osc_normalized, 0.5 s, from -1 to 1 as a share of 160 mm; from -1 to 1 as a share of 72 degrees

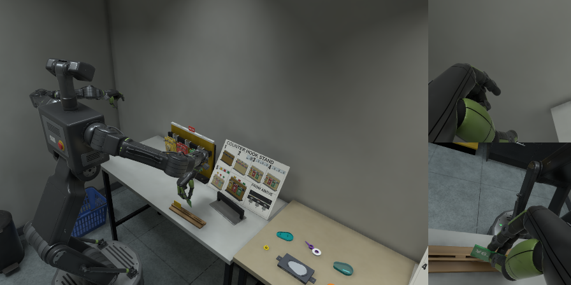R 328 -426 868, -7 -26 -96, -93 37 -3, 0, tips 15 39 124, 24 52 126, 6 53 125, -10 42 56, -22 42 51. L 474 327 1123, 50 7 -86, -86 -12 -50, 38, tips 15 -10 124, 15 -83 126, 6 -44 74, -10 -41 66, -21 -39 59. Base. Camera -525 -1249 1829, 69 55 -47, 64 -77 5

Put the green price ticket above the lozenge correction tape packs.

[0.288, 0.126, 0.284, -0.054, -0.046, -0.416, 1.00, 0.000, 0.000, 0.000, 0.000, 0.000, 0.000, 0.000, 0.000, 0.000, 0.000, 0.000, 0.000, 0.000, 0.000, 0.000, 0.000, 0.000, 0.000, 0.000, 0.000, 0.000, 0.21, 0.000, 0.000, 0.000, 0.000, 0.000, 0.000, 0.000, 0.000, 0.000, 0.000, 0.000, 0.000, 0.000, 0.000, 0.000, 0.000, 0.000, 0.000]
